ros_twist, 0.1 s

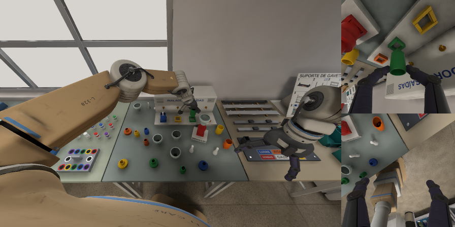R 337 -198 237, -10 3 -100, -27 -96 0, 126, tips 0 -74 146, 0 74 147. L 627 80 124, 48 -20 -85, 39 92 0, 30, tips 0 23 146, 0 -24 146. Base. Head 21 45. Camera 95 28 616, 65 25 -72, 36 -93 0

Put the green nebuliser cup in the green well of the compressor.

right_twist: {linear: {x: 0.000, y: 0.000, z: 0.000}, angular: {x: 0.00, y: 0.00, z: 0.00}}
right_gripper: {position: 0.126}
right_thumb: {thumb_x: 0.000, thumb_y: 0.000, thumb_z: 0.000}
right_index: {index_x: 0.000, index_y: 0.000, index_z: 0.000}
left_twist: {linear: {x: 0.004, y: -0.003, z: -0.045}, angular: {x: 0.00, y: 0.00, z: 0.00}}
left_gripper: {position: 0.016}
left_thumb: {thumb_x: 0.000, thumb_y: 0.000, thumb_z: 0.000}
left_index: {index_x: 0.000, index_y: 0.000, index_z: 0.000}
cmd_vel: {linear: {x: 0.000, y: 0.000}, angular: {z: 0.00}}
head: {pan: 0.00, tilt: 0.00}
